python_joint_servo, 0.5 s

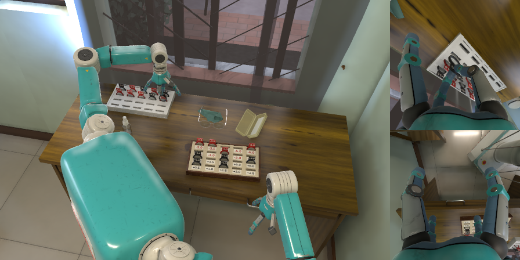R joints 75 71 -42 119 102 -108 -23, 397 -277 182, 0 0 -100, 0 100 0, 126, tips 0 -73 123, 72 0 123, 0 72 123, -72 0 123. L joints 74 98 -69 101 -77 85 -112, 424 497 124, 0 0 -100, -68 -73 0, 0, tips 0 6 123, 81 0 120, 0 -6 123, -82 0 119. Torso joints 304. Base. Camera -80 -592 1197, 35 56 -75, 85 -53 0
right.servo_j([1.301, 1.237, -0.729, 2.082, 1.789, -1.876, -0.404])
right.gripper.move(0.126)
right.move_thumb(0.000, -0.073, 0.123)
right.move_index(0.072, 0.000, 0.123)
right.move_middle(0.000, 0.072, 0.123)
right.move_ring(-0.072, 0.000, 0.123)
left.servo_j([1.300, 1.710, -1.197, 1.762, -1.345, 1.491, -1.962])
left.gripper.move(0.000)
left.move_thumb(0.000, 0.006, 0.123)
left.move_index(0.081, 0.000, 0.120)
left.move_middle(0.000, -0.006, 0.123)
left.move_ring(-0.082, 0.000, 0.119)
torso.move(0.304)
base.move(0.000, 0.000, 0.000)

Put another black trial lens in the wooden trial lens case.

right.servo_j([1.302, 1.237, -0.728, 2.082, 1.790, -1.877, -0.405])
left.servo_j([1.436, 1.509, -1.165, 1.827, -1.360, 1.601, -1.650])
left.move_thumb(0.000, 0.000, 0.119)
left.move_index(0.076, 0.000, 0.121)
left.move_middle(0.000, 0.004, 0.117)
left.move_ring(-0.077, 0.000, 0.122)
